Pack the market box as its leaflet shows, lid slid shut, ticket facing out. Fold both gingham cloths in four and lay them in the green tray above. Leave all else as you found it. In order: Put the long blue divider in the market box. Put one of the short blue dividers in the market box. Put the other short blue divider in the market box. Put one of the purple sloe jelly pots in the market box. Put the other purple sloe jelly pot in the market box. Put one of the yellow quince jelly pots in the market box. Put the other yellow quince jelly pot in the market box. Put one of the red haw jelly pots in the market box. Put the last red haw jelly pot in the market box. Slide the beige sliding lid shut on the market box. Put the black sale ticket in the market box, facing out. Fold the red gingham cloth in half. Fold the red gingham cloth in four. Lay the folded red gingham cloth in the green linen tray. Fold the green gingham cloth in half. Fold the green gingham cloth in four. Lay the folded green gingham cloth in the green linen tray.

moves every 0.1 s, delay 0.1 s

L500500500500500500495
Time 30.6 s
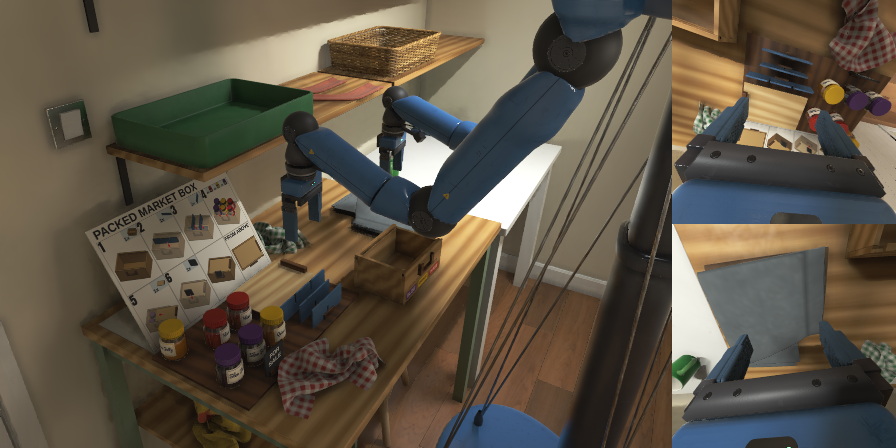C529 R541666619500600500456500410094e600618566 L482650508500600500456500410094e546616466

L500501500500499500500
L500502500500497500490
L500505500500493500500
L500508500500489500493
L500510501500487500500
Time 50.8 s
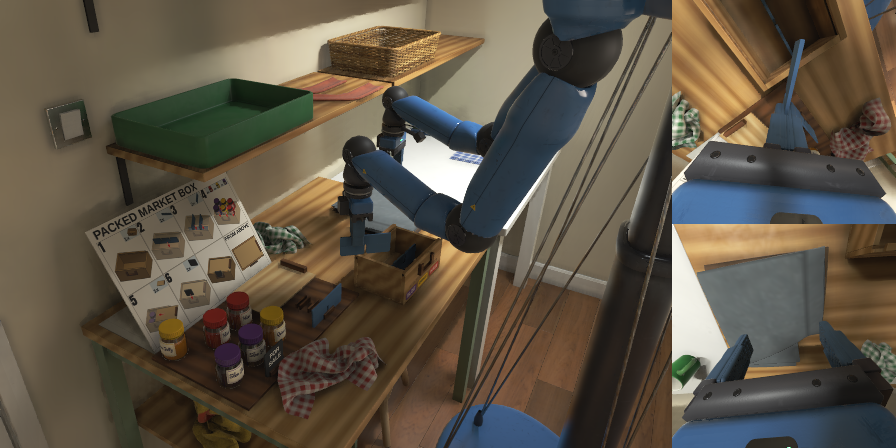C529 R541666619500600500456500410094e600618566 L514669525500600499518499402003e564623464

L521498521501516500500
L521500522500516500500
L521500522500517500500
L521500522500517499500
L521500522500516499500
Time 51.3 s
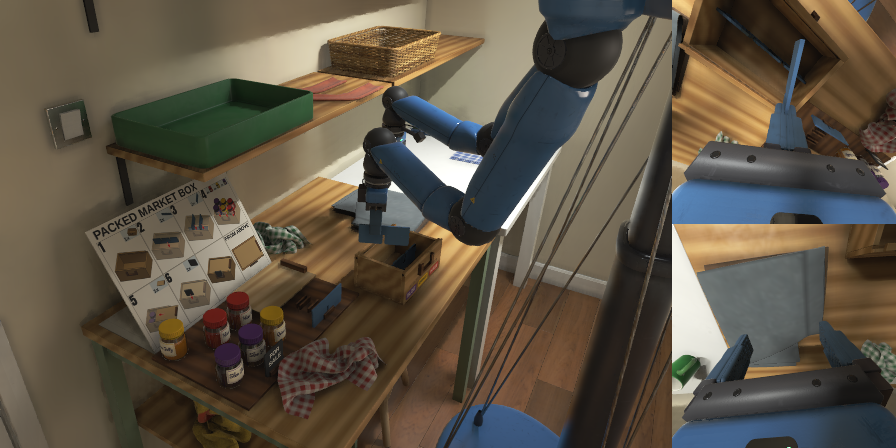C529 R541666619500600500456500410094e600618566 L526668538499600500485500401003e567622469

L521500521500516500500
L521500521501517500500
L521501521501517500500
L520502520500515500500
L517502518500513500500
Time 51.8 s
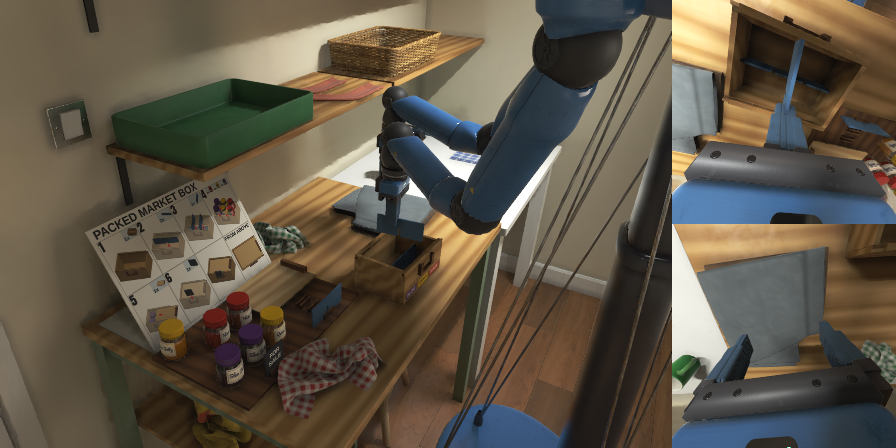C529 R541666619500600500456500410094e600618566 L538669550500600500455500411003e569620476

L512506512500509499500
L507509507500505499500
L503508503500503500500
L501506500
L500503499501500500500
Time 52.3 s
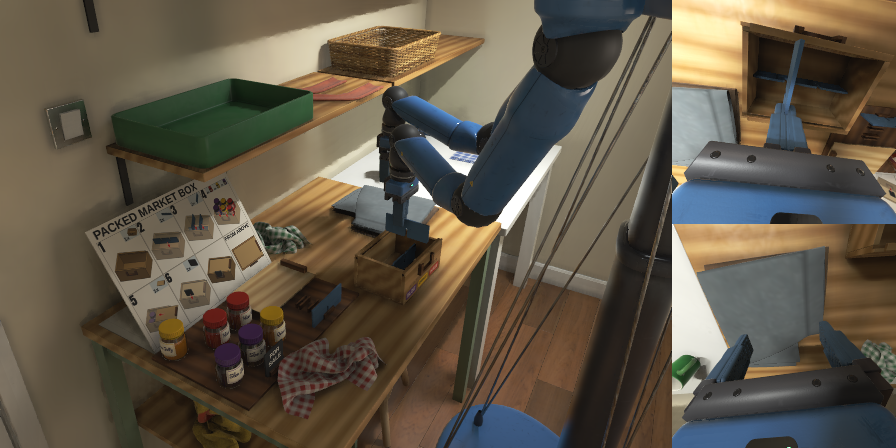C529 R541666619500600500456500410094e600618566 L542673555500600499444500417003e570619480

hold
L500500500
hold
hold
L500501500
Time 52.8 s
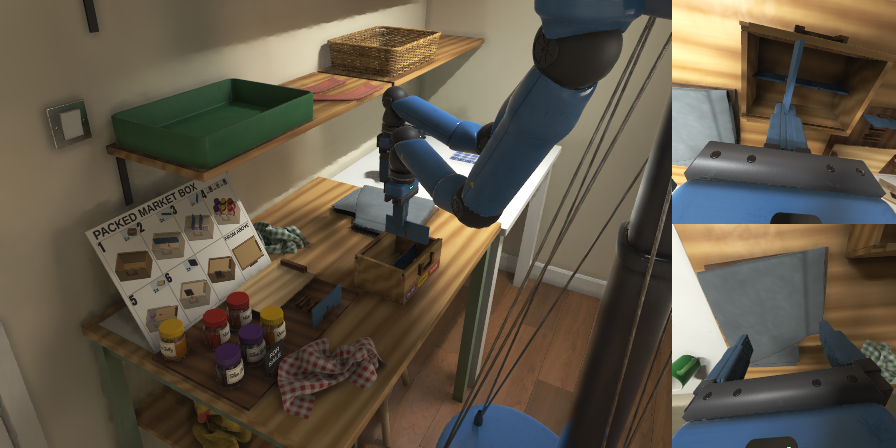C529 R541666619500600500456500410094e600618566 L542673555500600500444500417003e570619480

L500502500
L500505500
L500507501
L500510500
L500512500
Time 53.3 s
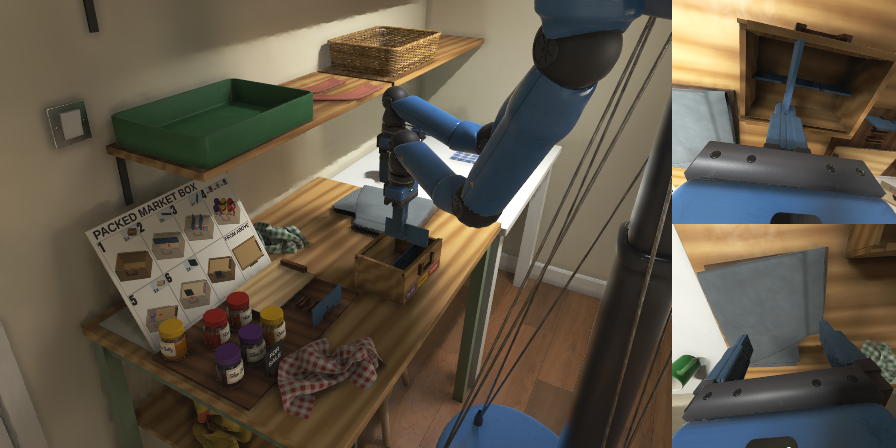C529 R541666619500600500456500410094e600618566 L542676555500600500444500417003e570619480

L500514500
L500514500
L500512499
L500510500
L501509500
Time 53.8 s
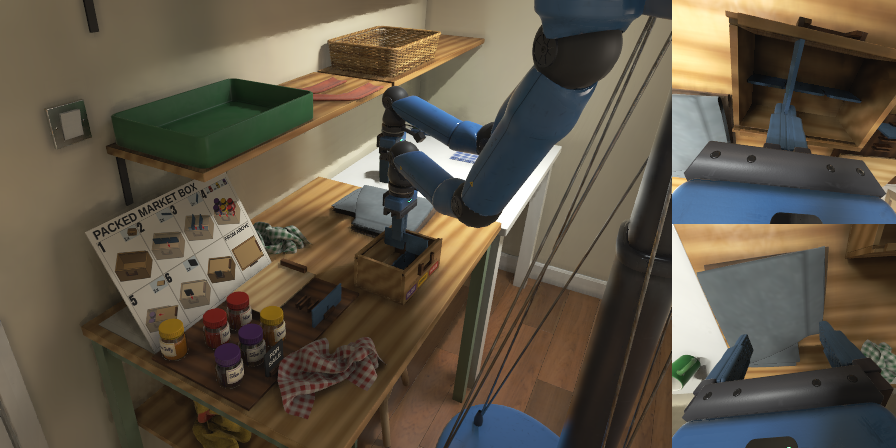C529 R541666619500600500456500410094e600618566 L542684555500600500444500417003e570619480

L501507500
L500506499
L500506500
L500506500
L500506500
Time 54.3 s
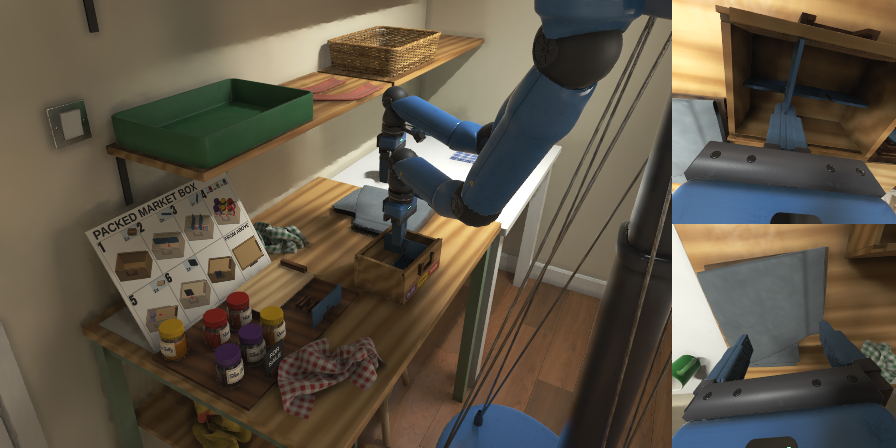C529 R541666619500600500456500410094e600618566 L542688555500600500444500417003e570618480

L500507500
L500508500
L500509500
L500509500
L500509500
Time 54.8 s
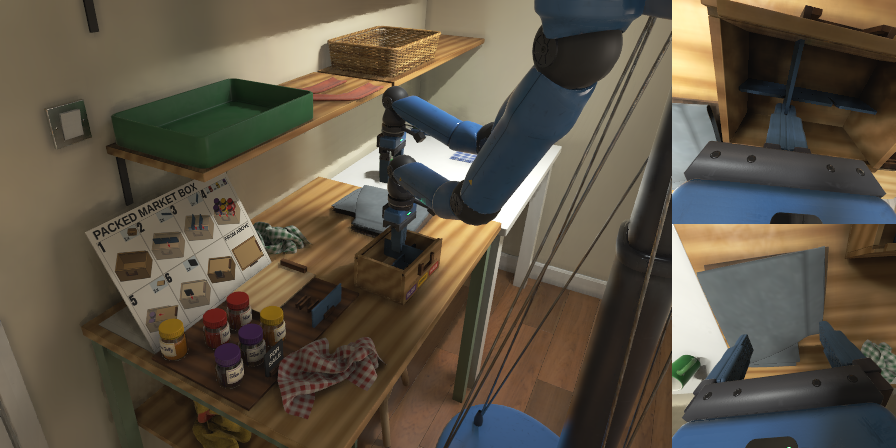C529 R541666619500600500456500410094e600618566 L542692555500600500444500417003e569618481

L500509500
L500509500
L500508500
L500506499
L500503500
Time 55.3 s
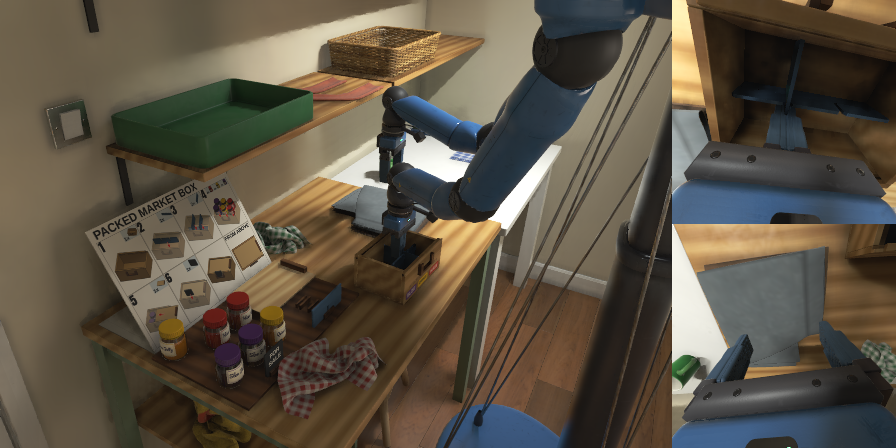C529 R541666619500600500456500410094e600618566 L542697555500600500444500417003e569617483

hold
L501500500
hold
hold
L500500500500500500514
L500500500500500500507
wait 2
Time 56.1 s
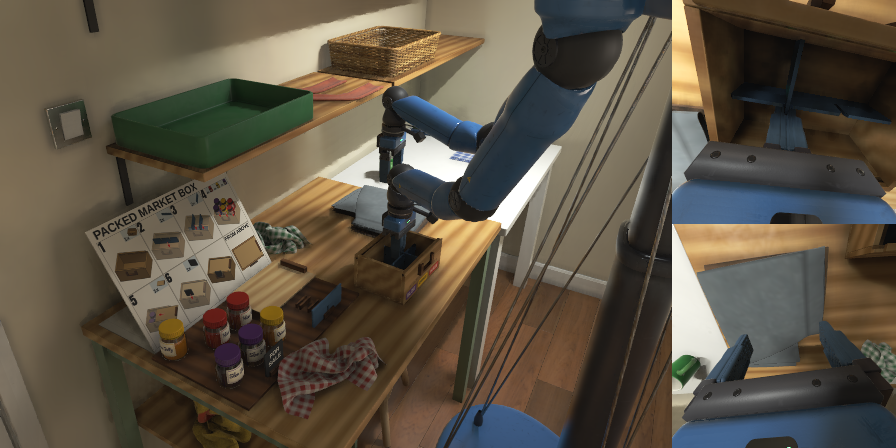C529 R541666619500600500456500410094e600618566 L542698555500600500444500417003e569617483

hold
L500500499500500500505
hold
hold
hold
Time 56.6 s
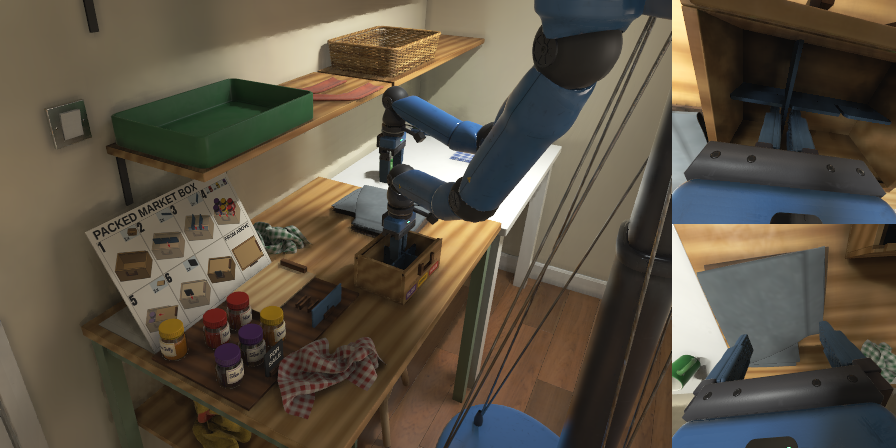C529 R541666619500600500456500410094e600618566 L542698555500600500444500417015e569617483

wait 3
L500500500500500500504
L500499500
L500498500
L500494500
L500488500500500500497
L500481500
L501476500
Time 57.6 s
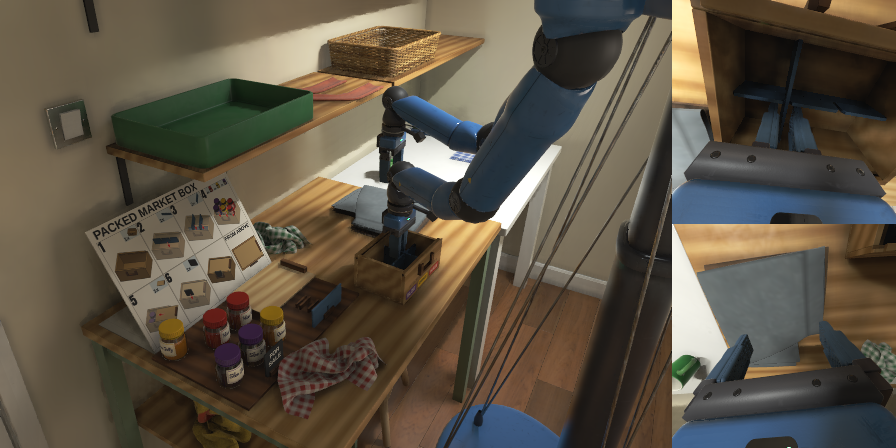C529 R541666619500600500456500410094e600618566 L542695555500600500444500417019e569618482

L500472500
L500471500
L500477499
L500485500
L500492500
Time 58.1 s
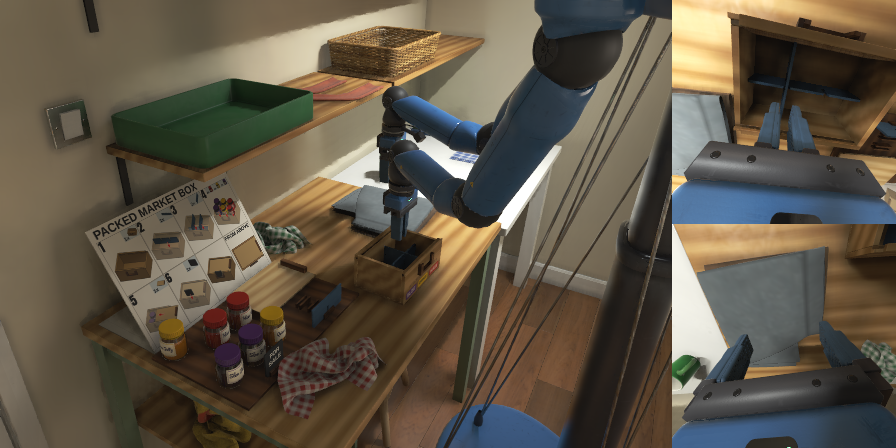C529 R541666619500600500456500410094e600618566 L542681555500600500444500417016e570619480

hold
hold
L498500497500497500500
L495499494500494500500
L490499488500490500500
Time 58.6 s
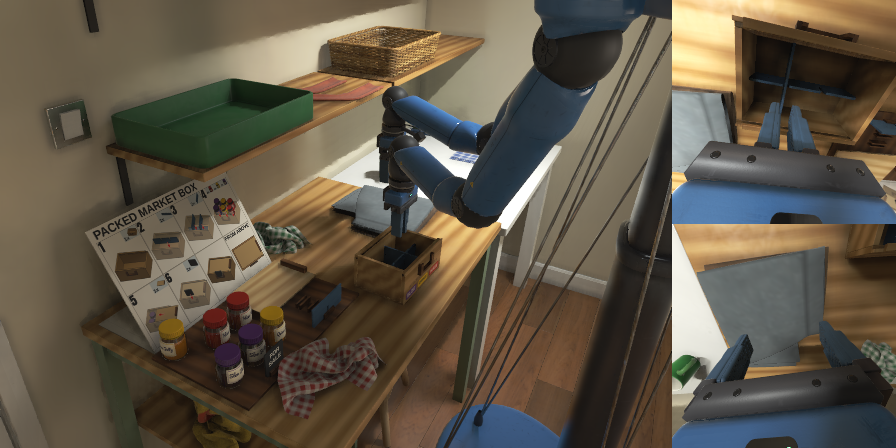C529 R541666619500600500456500410094e600618566 L542679554500600500445500416016e570619479

L487498484500486500500
L485498481500483500500
L484498480500482500500
L483498480500483500500
L484498480499483500500
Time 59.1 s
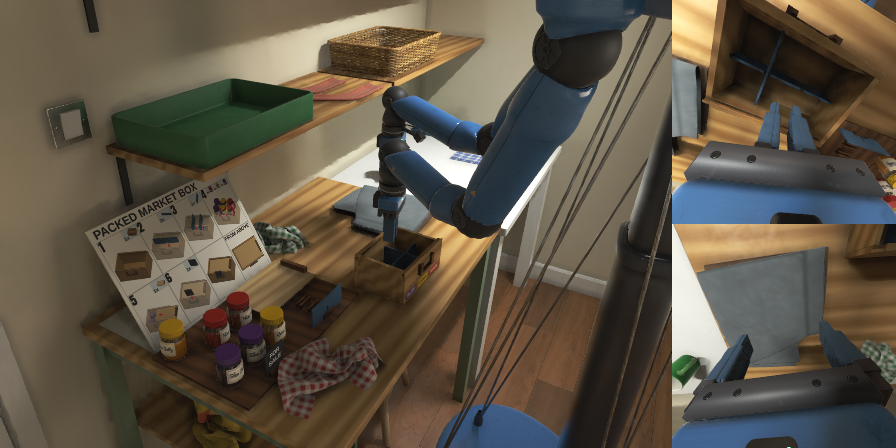C529 R541666619500600500456500410094e600618566 L535678546500600500470501405016e569622473

L484498481499482500500
L483498481500482501500
L483497480500483501500
L484498480500483500500
L484499480500482500500
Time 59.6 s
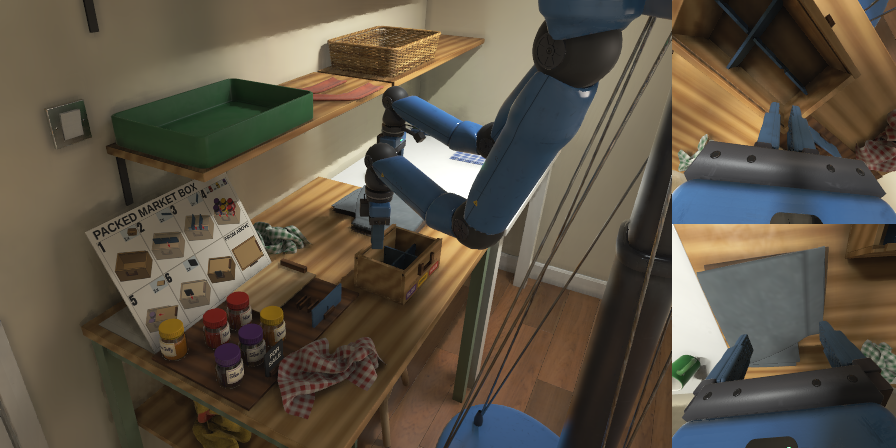C529 R541666619500600500456500410094e600618566 L525677535500600500503500400016e568624467

L483498480500482500500
L482500479499483500500
L481502478499483500500
L480504477500482500500
L479506476500482500500
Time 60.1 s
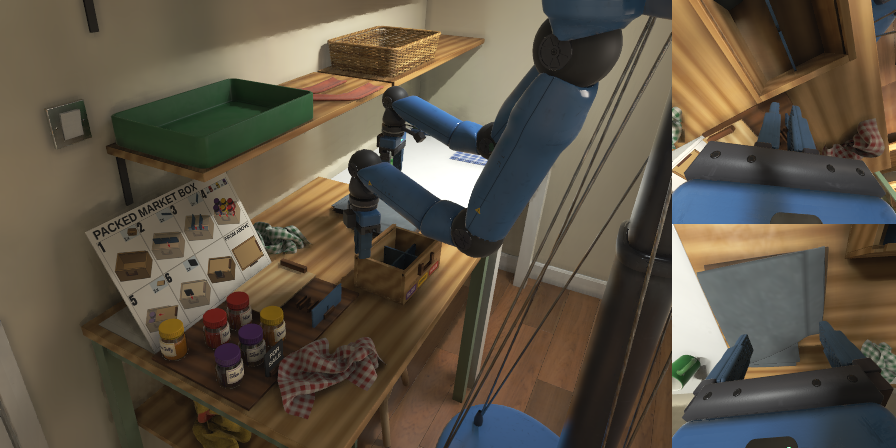C529 R541666619500600500456500410094e600618566 L515677521500600500540500408016e566625461

L478507476500483501500
L478507476500483501500
L478506475500482500500
L478506475500482500500
L478507476499483500500
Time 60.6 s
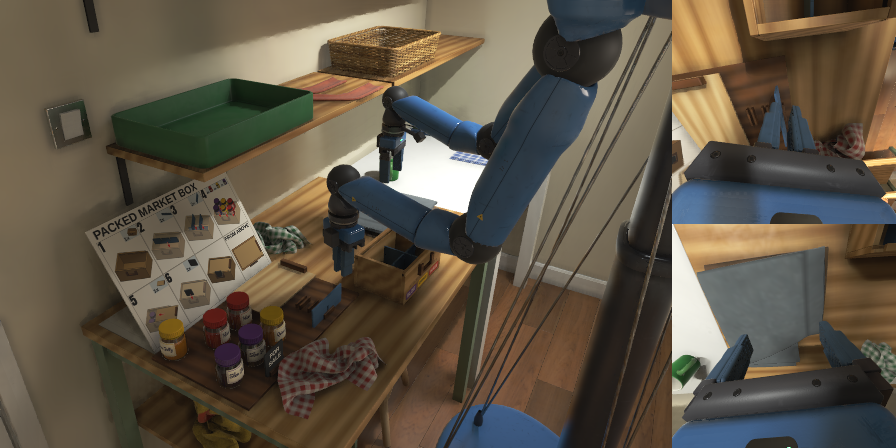C529 R541666619500600500456500410094e600618566 L504681509500600500566500425016e564625457

L480508477499484500500
L483509481500486501500
L487512486500489501500
L492516491500494500500
L497519496500498500500
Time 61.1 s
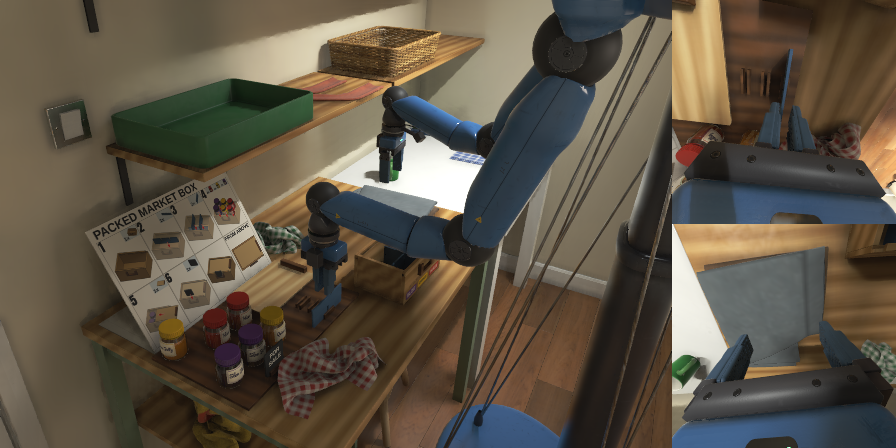C529 R541666619500600500456500410094e600618566 L494686498500600500585500447016e561625455

L499520500
L500518501500500501500
L501513500
L501509499
hold
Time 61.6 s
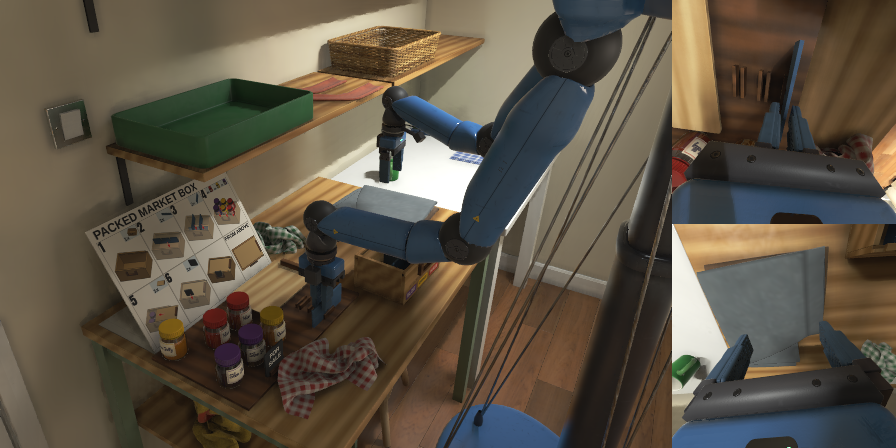C529 R541666619500600500456500410094e600618566 L493696497500600500586500449016e560624455

L500501500
hold
hold
L500499500500500500484
hold
hold
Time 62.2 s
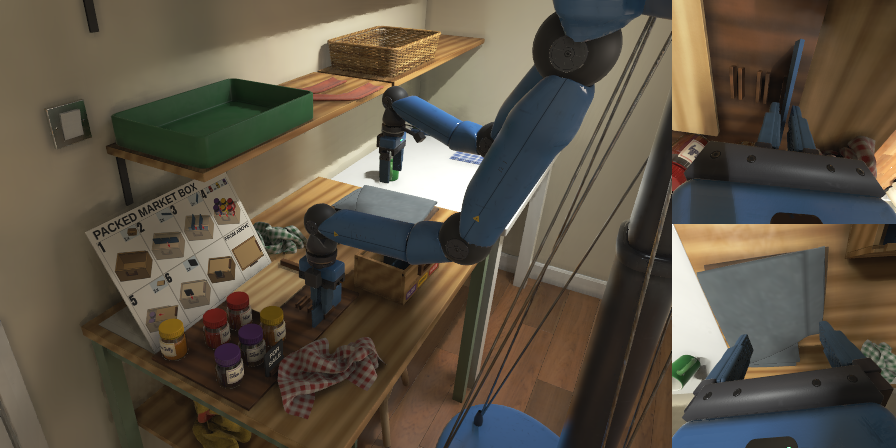C529 R541666619500600500456500410094e600618566 L493697497500600500586500449016e560624456

hold
hold
hold
L500497500
L500493500
L501487500500501500500
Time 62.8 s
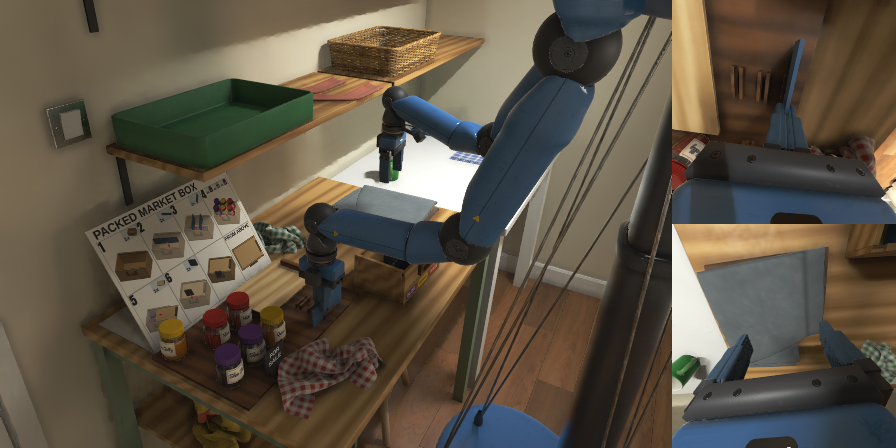C529 R541666619500600500456500410094e600618566 L493696497500600500586500449003e560624455

L502482500500503500500
L503476502500507500500
L504471503500511500500
L505469504500514500500
L507471505499516499500
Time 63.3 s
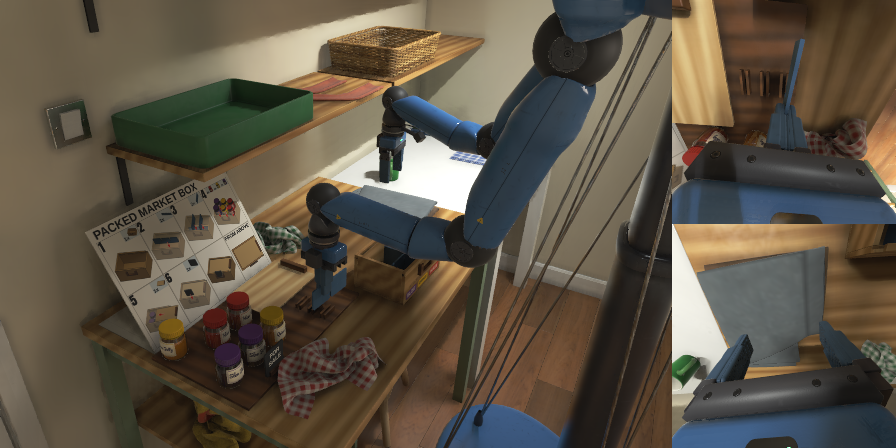C529 R541666619500600500456500410094e600618566 L494684498499600500578501438003e562625455

L510477509499517499500
L512483513500517500500
L515488516500517500500
L516492518500518499500
L517494518500518499500
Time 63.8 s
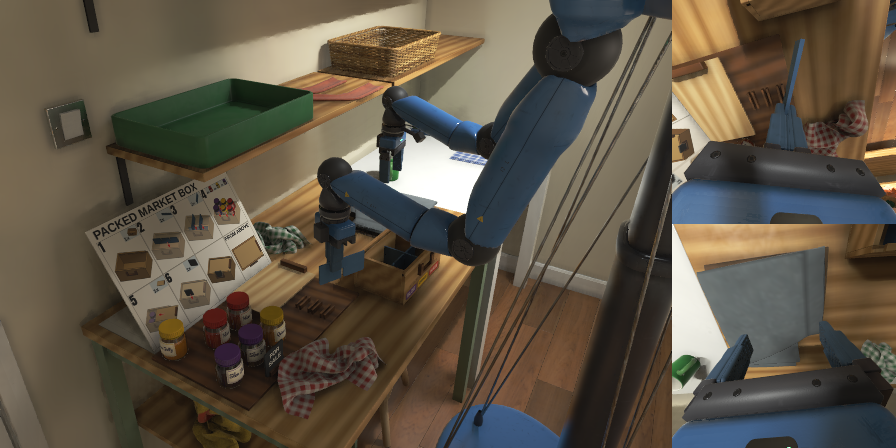C529 R541666619500600500456500410094e600618566 L501673505500600500554500416003e564625456

L516493519500517500500
L516493519500517500500
L517493519500518500500
L517494518501518500500
L517494518501517500500
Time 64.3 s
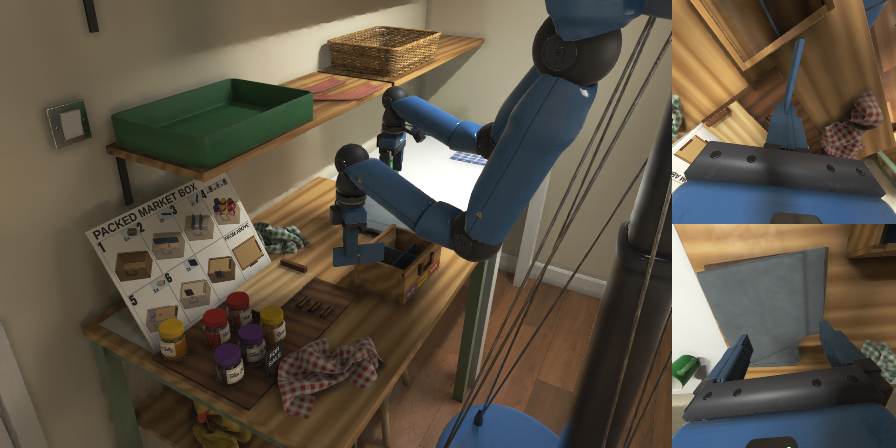C529 R541666619500600500456500410094e600618566 L510670515499600500522500402003e565625459

L517495519500517499500
L517497519500517499500
L517499519500517500500
L518500519500518500500
L518500519500518500500
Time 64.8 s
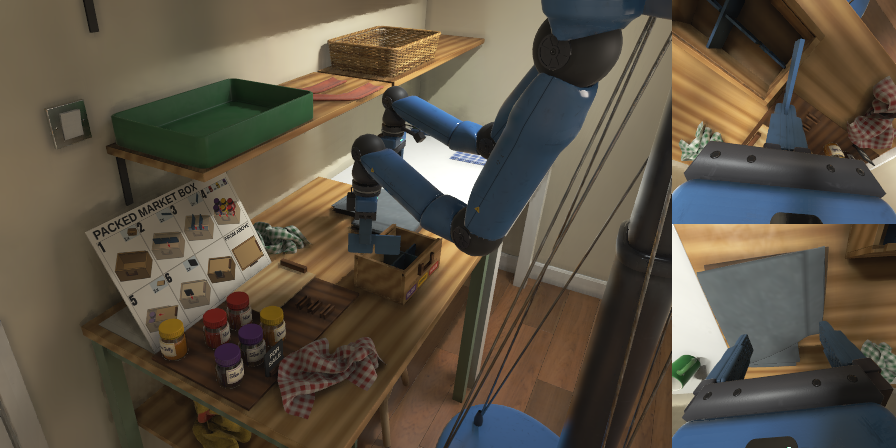C529 R541666619500600500456500410094e600618566 L519668526500600500488500401003e567624463

L518500520500517500500
L518500520500517500500
L518501519500517499500
L517502517501516499500
L515503515501514500500
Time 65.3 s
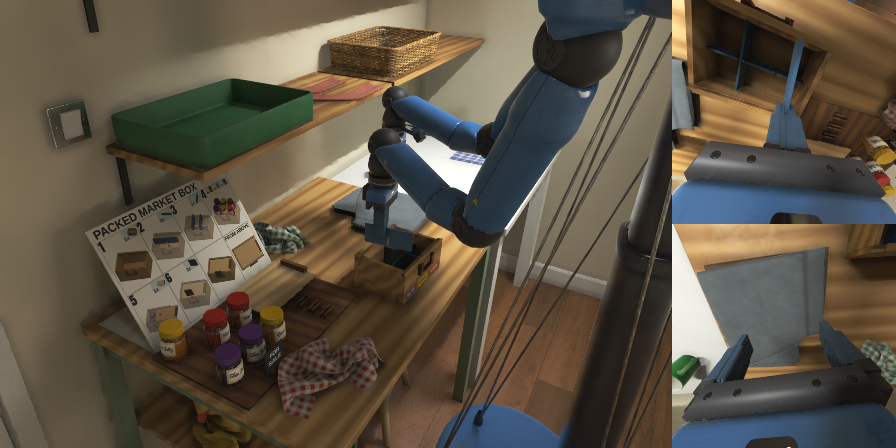C529 R541666619500600500456500410094e600618566 L529669537500600499456500410003e568623468

L511506512500510500500
L506509507500506500500
L503509503501503500500
L501507500
L500503499500500500500
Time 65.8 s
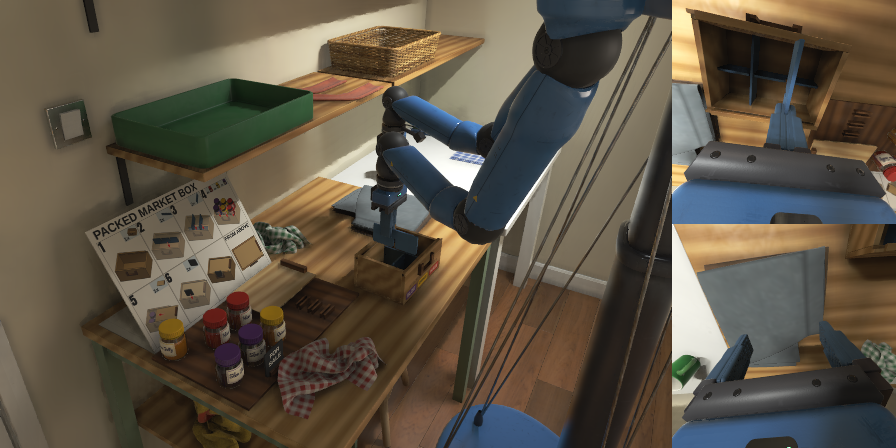C529 R541666619500600500456500410094e600618566 L533673541500600500444500417003e569623470

hold
hold
L500501500
L500502500
L499505500
L499508500
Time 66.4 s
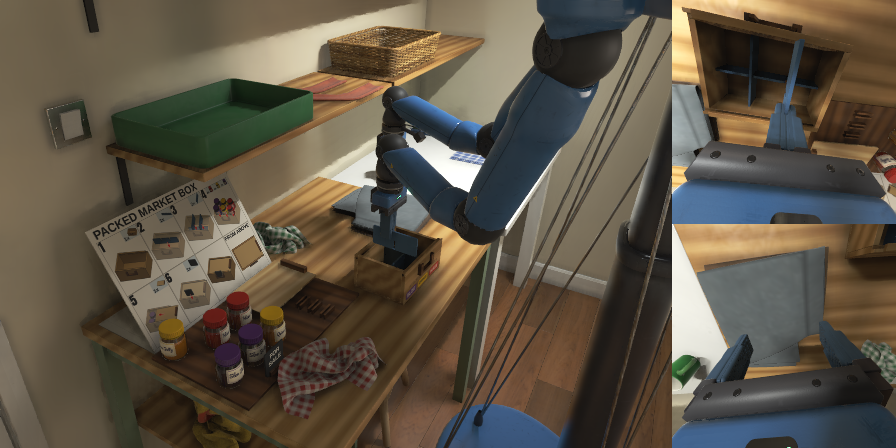C529 R541666619500600500456500410094e600618566 L533674541500600500444500417003e569623470

L500510500
L500511500
L500513499
L500514500
L501513500
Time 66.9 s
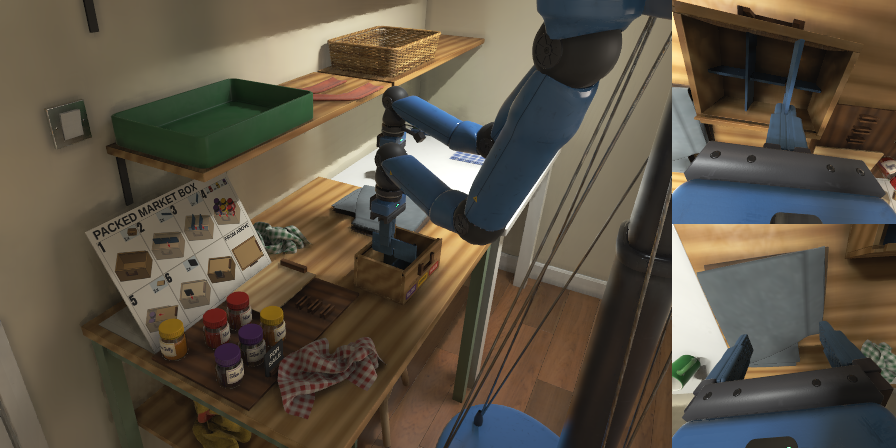C529 R541666619500600500456500410094e600618566 L533680541500600500444500417003e569623470

L500511500
L500508500
L500506500
L500506500
L500506500
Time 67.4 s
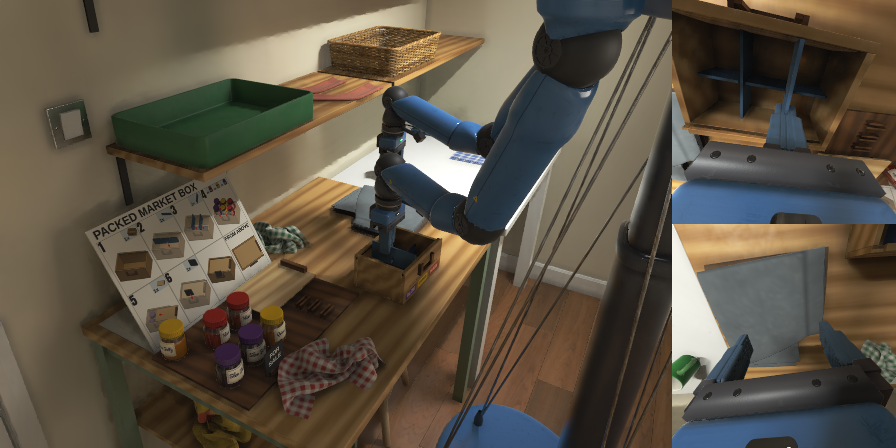C529 R541666619500600500456500410094e600618566 L533686541500600500444500417003e569623470

L500506499
L500507499
L500508500
L500508500
L501508500
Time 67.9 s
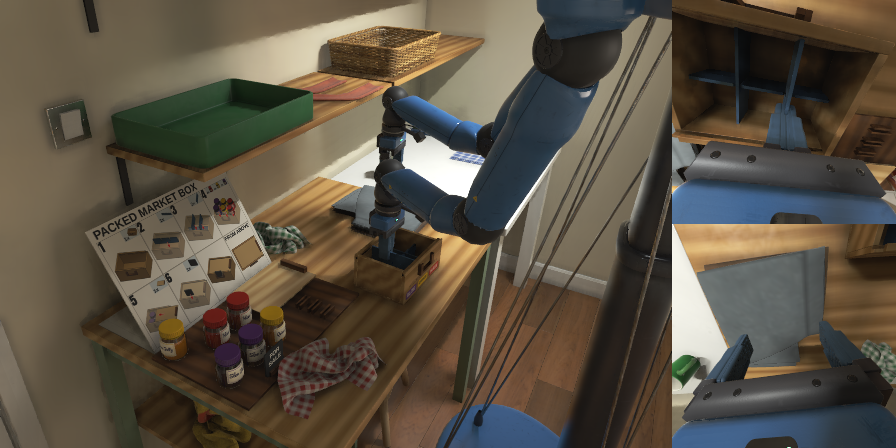C529 R541666619500600500456500410094e600618566 L533690541500600500444500417003e569623470

L501509500
L500509500
L500509500
L500509499
L500508500
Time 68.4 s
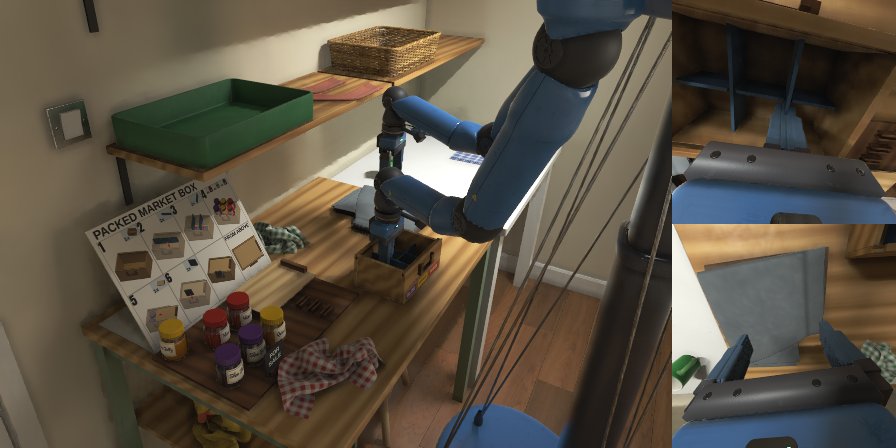C529 R541666619500600500456500410094e600618566 L533695541500600500444500417003e569622471

L500506500
L500504500
hold
hold
L500501500500500500515
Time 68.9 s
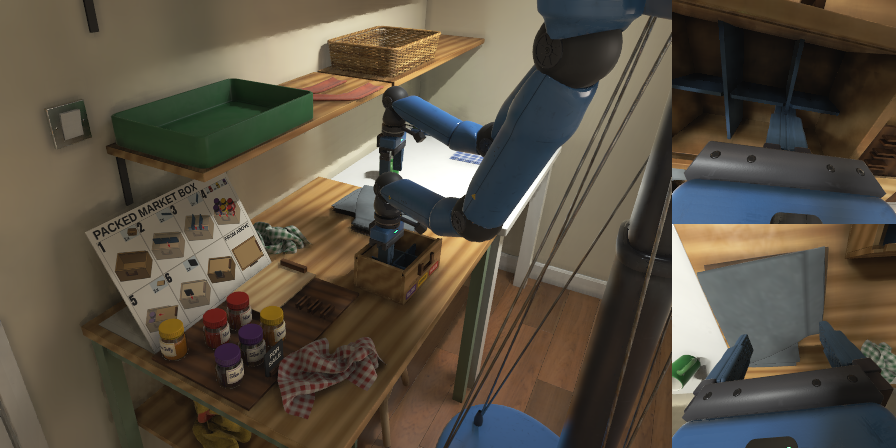C529 R542666619500600500456500410094e600618566 L533698541500600500444500417003e568622472

L500501500500500500507
hold
hold
hold
hold
hold
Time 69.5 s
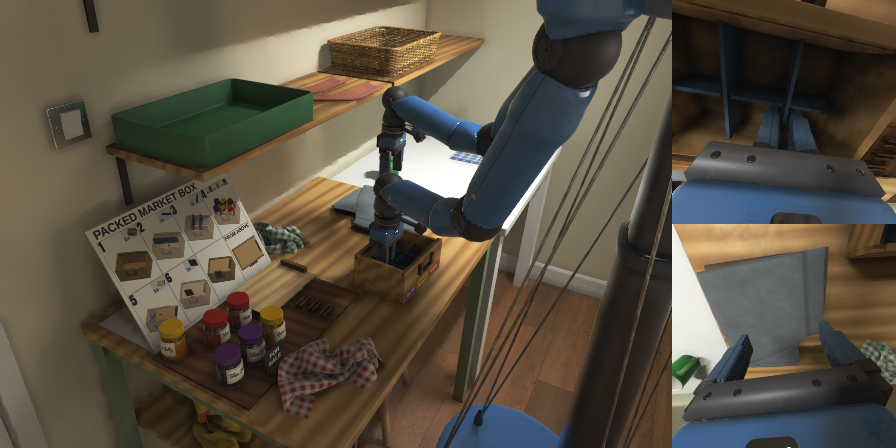C529 R541666619500600500456500410094e600618566 L533698541500600500444500417014e568622472

hold
L500500500500500500506
hold
hold
hold
hold
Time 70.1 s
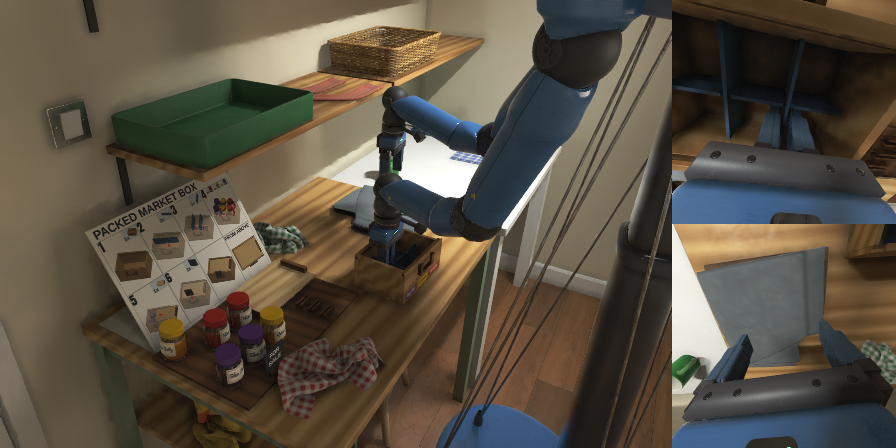C529 R541666619500600500456500410094e600618566 L533698541500600500444500417016e568622472

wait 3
L501499500
L501498500
L500495499
L500491499
L500484500
L500477500
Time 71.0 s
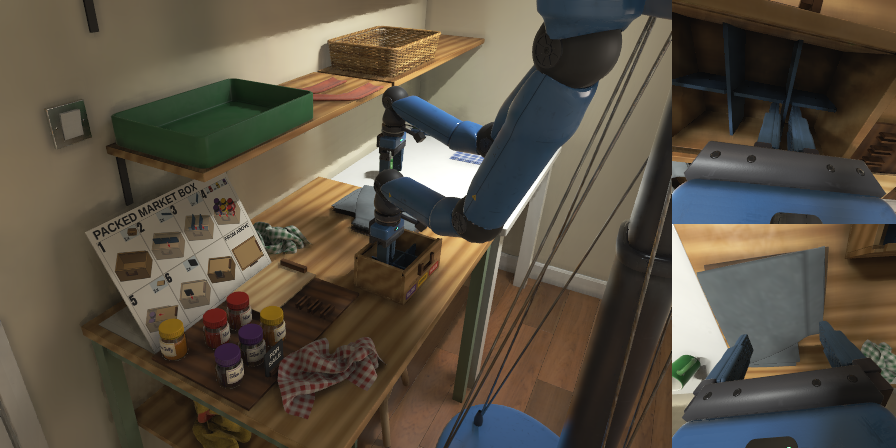C529 R541666619500600500456500410094e600618566 L533695541500600500444500417016e569622471

L500472500
L500469499
L500472500
L500480500
L500488500
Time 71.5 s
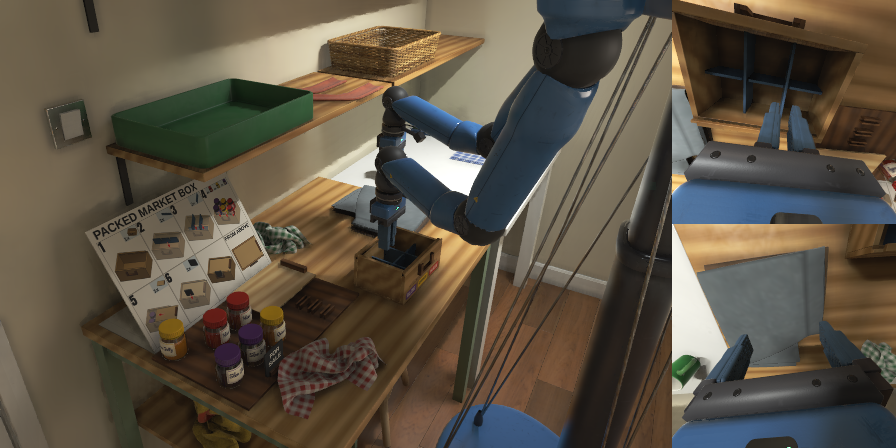C529 R541666619500600500456500410094e600618566 L533680541500600500444500417016e569623470

L500495500
hold
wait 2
R501499500
R503499501 B501502500
R504500501 B503503500
